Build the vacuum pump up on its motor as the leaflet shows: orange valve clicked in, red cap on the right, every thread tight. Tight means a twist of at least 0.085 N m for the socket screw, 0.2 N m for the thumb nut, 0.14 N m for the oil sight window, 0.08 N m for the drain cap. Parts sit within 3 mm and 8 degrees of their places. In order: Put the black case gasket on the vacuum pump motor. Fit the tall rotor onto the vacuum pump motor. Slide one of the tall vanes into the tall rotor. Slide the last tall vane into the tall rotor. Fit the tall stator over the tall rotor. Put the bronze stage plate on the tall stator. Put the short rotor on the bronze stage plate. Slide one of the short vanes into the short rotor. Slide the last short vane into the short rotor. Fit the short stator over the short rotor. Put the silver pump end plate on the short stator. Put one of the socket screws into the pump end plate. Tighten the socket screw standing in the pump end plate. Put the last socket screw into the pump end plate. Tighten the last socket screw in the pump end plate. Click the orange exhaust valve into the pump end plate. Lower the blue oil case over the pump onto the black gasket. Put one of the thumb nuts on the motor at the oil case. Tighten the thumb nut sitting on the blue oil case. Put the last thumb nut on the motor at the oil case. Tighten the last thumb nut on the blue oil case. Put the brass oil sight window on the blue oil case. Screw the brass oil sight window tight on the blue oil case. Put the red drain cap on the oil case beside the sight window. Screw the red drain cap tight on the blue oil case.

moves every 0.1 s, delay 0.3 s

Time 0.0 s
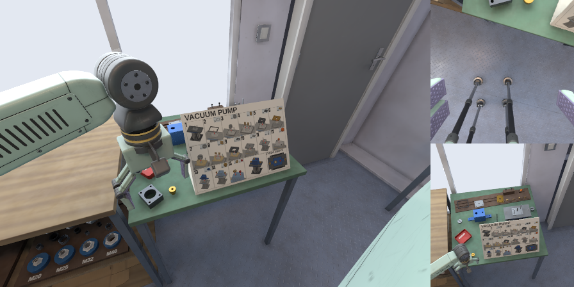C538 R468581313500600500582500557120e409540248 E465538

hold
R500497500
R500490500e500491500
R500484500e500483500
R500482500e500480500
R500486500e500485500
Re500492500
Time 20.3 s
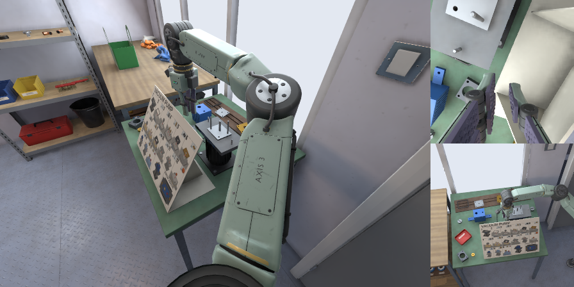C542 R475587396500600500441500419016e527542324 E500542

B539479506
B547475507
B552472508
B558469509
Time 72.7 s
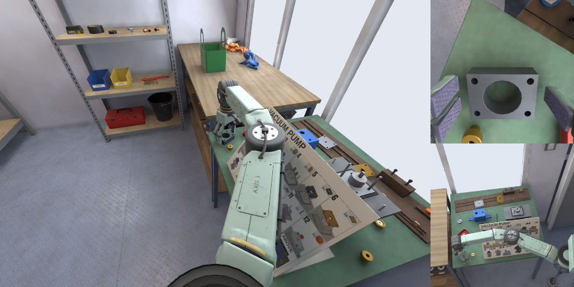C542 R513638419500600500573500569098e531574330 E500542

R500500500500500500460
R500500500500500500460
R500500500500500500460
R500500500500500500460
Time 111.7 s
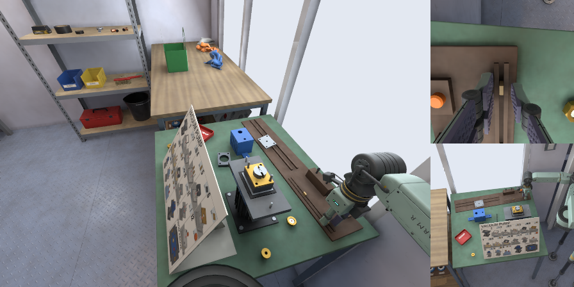C542 R589635313499600500405499468021e587570222 E500542

hold
hold
hold
hold
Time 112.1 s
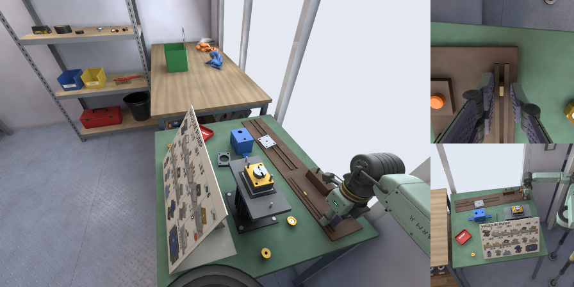C542 R589635313500600500405500468017e587570222 E500542

hold
hold
hold
hold
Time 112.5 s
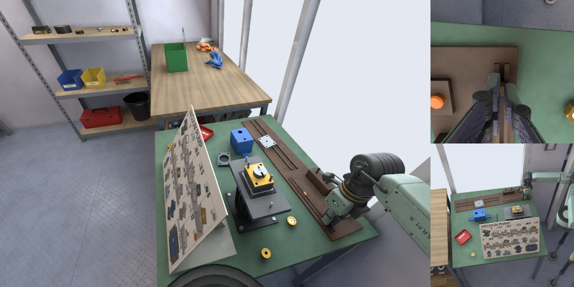C542 R589635313500600500405500468004e587570222 E500542

R500485500
R497469501
R487461504
R476460508500501501500
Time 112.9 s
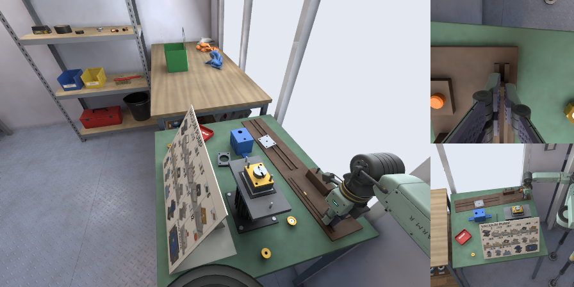C542 R589635313500600500405500468004e587570222 E500542

R467460510
R462459511500501500500
R460458512500502500500
R460460512
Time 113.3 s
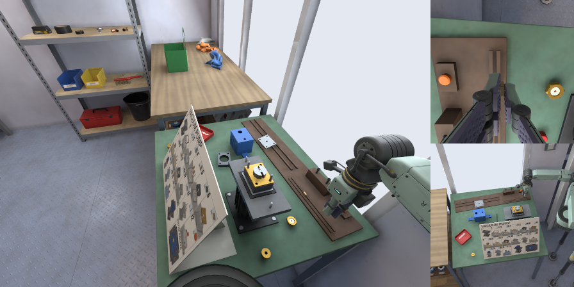C542 R584621314500600500405500468004e587563224 E500542

R460459512500501501500
R459458512500501501500
R461459512500502501500
R459460513e495482530
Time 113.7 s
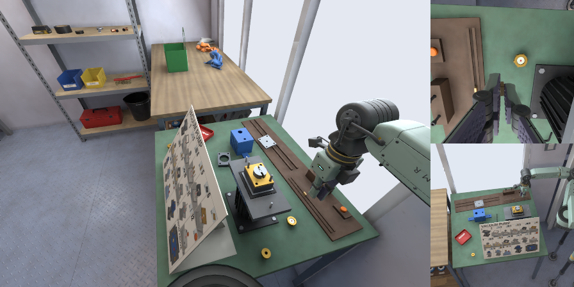C542 R569604319501600500404501470004e586552230 E500542

R456466514500502501500e497490536
R453474514e498497541
R455486514499501500500e498501541
R459497512e496499536
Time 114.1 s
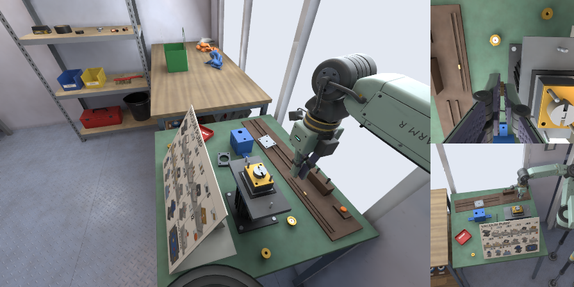C542 R552587324501600501404501472004e583542240 E500542

R474510508
R488516504
R497512501501501501500
R499505500
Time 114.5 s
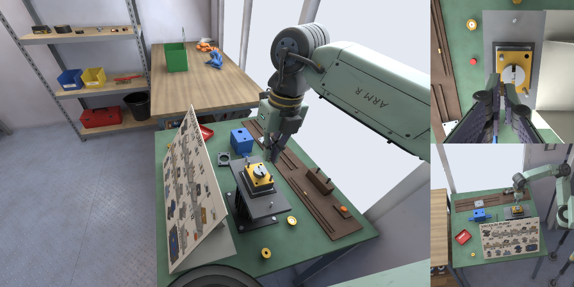C542 R533579329501600500404501474004e582540257 E500542

hold
hold
R501504501
R501507502
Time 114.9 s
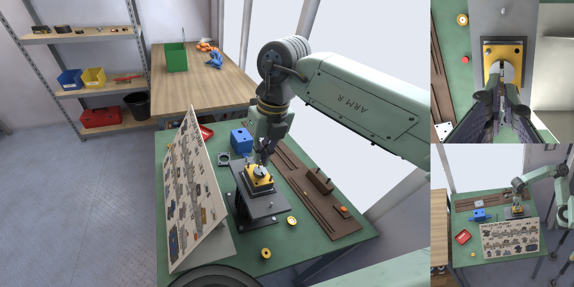C542 R530584330500600500403500475004e582541258 E500542

R501508501
R500506500
hold
hold
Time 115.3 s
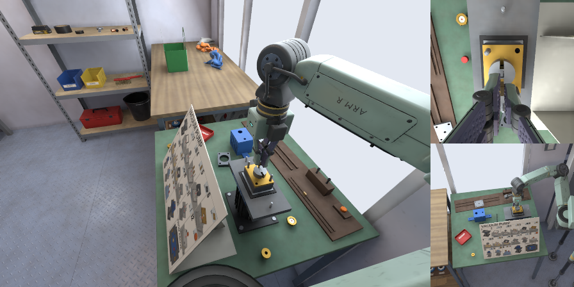C542 R530585331500600500403500475004e582542259 E500542

hold
R500504500
R501506499
R501505499
